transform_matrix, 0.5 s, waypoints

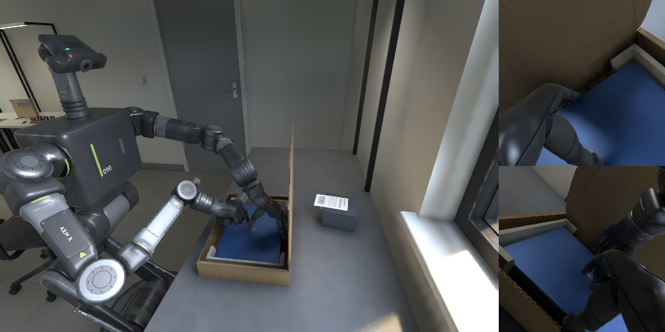R 475 17 48, 25 9 -96, 93 25 27, 53, tips 16 -2 124, 15 88 125, 6 44 74, -10 40 66, -21 39 59. L 582 -2 44, -19 -5 -98, -98 -1 19, 96, tips 15 12 123, 21 -107 124, 4 -106 125, -12 -106 121, -28 -104 102. Base. Camera 684 -626 611, -20 87 -45, 98 19 -7
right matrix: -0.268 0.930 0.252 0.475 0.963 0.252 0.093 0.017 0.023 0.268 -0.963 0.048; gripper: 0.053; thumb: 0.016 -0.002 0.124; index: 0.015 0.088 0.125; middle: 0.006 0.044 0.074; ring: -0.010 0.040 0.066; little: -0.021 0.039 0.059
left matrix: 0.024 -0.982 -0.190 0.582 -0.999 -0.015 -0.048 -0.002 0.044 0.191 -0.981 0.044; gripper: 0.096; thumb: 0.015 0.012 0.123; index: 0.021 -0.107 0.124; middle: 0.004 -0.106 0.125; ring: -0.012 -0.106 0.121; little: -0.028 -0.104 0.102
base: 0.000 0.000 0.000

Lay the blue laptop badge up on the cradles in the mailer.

right matrix: -0.268 0.930 0.252 0.478 0.963 0.254 0.088 0.013 0.017 0.266 -0.964 0.051; gripper: 0.011; thumb: 0.007 0.040 0.118
left matrix: 0.021 -0.976 -0.216 0.575 -0.999 -0.011 -0.045 -0.005 0.042 0.217 -0.975 0.040; gripper: 0.087; thumb: 0.015 0.013 0.124; index: 0.021 -0.086 0.129; middle: 0.005 -0.081 0.126; ring: -0.012 -0.100 0.123; little: -0.028 -0.104 0.103
